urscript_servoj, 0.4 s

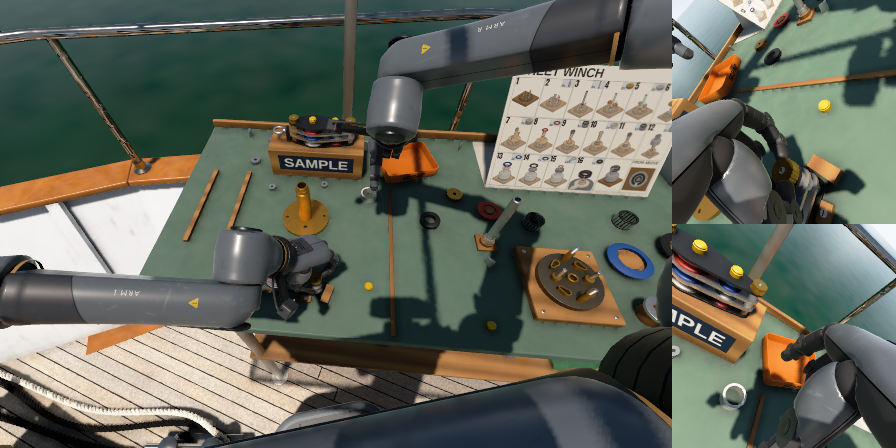R joints 104 66 -111 103 -113 61 -87, 581 -187 164, 0 0 -100, 91 -42 0, 71, tips 17 -13 122, 29 105 124, 6 44 75, -13 40 67. L joints 61 56 -96 131 24 -45 54, 395 -17 56, 1 2 -100, -54 84 1, 8, tips 17 -29 107, 25 -62 109, 6 -44 65, -13 -41 58. Torso joints 715. Base. Head -10 54. Camera 122 -13 611, 58 -10 -81, -17 -99 0
servoj([1.8173, 1.1451, -1.9301, 1.8051, -1.9744, 1.0608, -1.5138]) # right
rq_move(67) # right
set_thumb([0.017, -0.013, 0.122]) # right
set_index([0.029, 0.105, 0.124]) # right
set_middle([0.006, 0.044, 0.075]) # right
set_ring([-0.013, 0.040, 0.067]) # right
servoj([1.0658, 0.9821, -1.6669, 2.2950, 0.4270, -0.7880, 0.9435]) # left
rq_move(235) # left
set_thumb([0.017, -0.029, 0.107]) # left
set_index([0.025, -0.062, 0.109]) # left
set_middle([0.006, -0.044, 0.065]) # left
set_ring([-0.013, -0.041, 0.058]) # left
set_torso([0.715])
set_base([0.000, 0.000, 0.0000])
set_head([-0.1731, 0.9422])

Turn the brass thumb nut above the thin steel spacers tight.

servoj([1.8193, 1.1446, -1.9291, 1.8055, -1.9725, 1.0634, -1.5145]) # right
set_middle([0.006, 0.044, 0.076]) # right
servoj([1.2137, 1.0051, -1.7546, 2.2691, 0.6353, -0.5936, 0.6800]) # left
rq_move(255) # left
set_thumb([0.020, -0.047, 0.099]) # left
set_index([0.024, -0.044, 0.098]) # left
set_middle([0.006, -0.045, 0.063]) # left
set_base([0.000, 0.000, -0.0001])
